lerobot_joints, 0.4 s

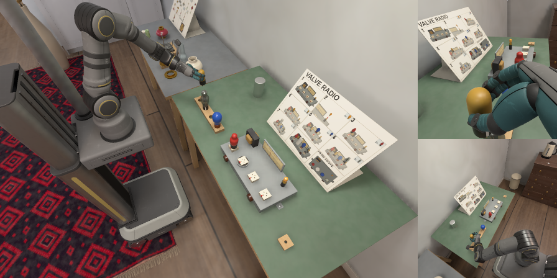R joints -18 15 17 126 98 -62 19, 503 80 217, 77 3 -64, 3 -100 0, 24, tips 13 20 104, 20 56 105, 6 57 105. Torso joints 585. Base. Camera 220 -697 835, 21 55 -81, 91 -42 -5
{"j1.pos": -17.8, "j2.pos": 15.2, "j3.pos": 17.0, "j4.pos": 126.0, "j5.pos": 97.8, "j6.pos": -62.1, "j7.pos": 18.8, "grip.pos": 30, "thumb_x.pos": 12.8, "thumb_y.pos": 19.9, "thumb_z.pos": 104.4, "index_x.pos": 20.1, "index_y.pos": 56.1, "index_z.pos": 105.2, "middle_x.pos": 5.5, "middle_y.pos": 56.6, "middle_z.pos": 105.0, "t1.pos": 584.8, "forward.pos": 0.0, "left.pos": 0.0, "turn_left.pos": 0.0}

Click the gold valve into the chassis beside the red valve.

{"j1.pos": -5.0, "j2.pos": -4.3, "j3.pos": 7.9, "j4.pos": 137.3, "j5.pos": 87.1, "j6.pos": -38.6, "j7.pos": 6.2, "grip.pos": 11, "thumb_x.pos": 14.0, "thumb_y.pos": 36.9, "thumb_z.pos": 100.1, "index_x.pos": 19.0, "index_y.pos": 48.0, "index_z.pos": 103.1, "middle_x.pos": 5.4, "middle_y.pos": 48.4, "middle_z.pos": 102.7, "t1.pos": 584.8, "forward.pos": 0.0, "left.pos": 0.0, "turn_left.pos": 0.0}
